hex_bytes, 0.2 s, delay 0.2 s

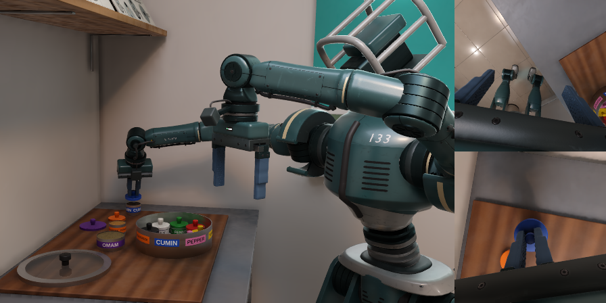R -308 410 1688, -12 92 38, 95 0 31, 14. L 26 208 922, 0 100 0, -61 0 79, 110. Base. Camera 1361, 0 15 99, 100 -3 0

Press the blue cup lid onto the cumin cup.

7E180584F800800800FFF800800800800800800000800800800
